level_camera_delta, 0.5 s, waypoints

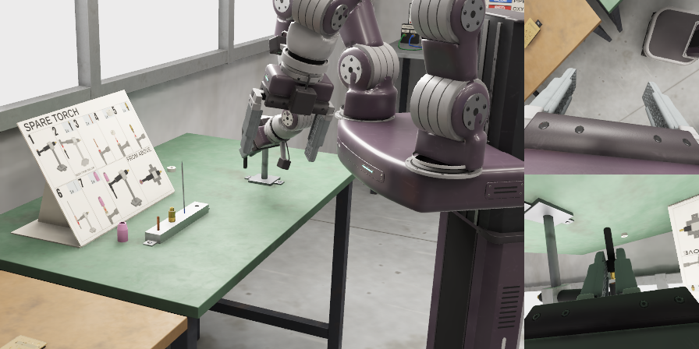R -23 541 1904, -54 58 61, -75 0 -66, 15. L 35 308 1111, -22 96 18, 95 17 26, 94. Base. Camera 1445, 1 30 95, 100 -3 0

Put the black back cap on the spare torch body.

R499493500500500500495 L500500500 B500500500
